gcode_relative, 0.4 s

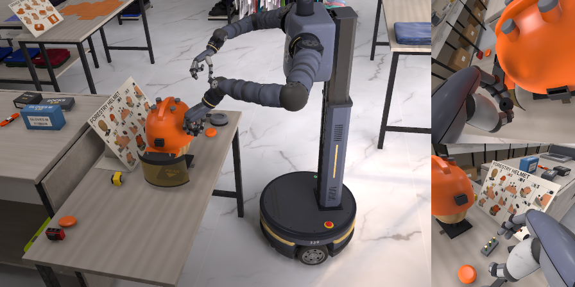R 510 -101 264, -2 56 -83, 97 22 13, 50, tips 15 14 125, 23 80 126, 7 79 125, -10 40 66, -21 39 60. L 524 352 250, 6 -1 -100, -98 -18 -5, 17, tips 15 -30 124, 23 -63 125, 5 -62 125, -10 -43 56, -22 -42 51. Base. Camera 340 1726 1163, 6 -81 -58, -100 -2 -9

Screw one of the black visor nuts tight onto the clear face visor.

T1 G91 G1 X0.0 Y0.0 Z0.0 A0.0 B0.0 C0.0 S50.2
T2 G91 G1 X92.0 Y46.8 Z1.3 A0.4 B-0.5 C8.7 S2.7
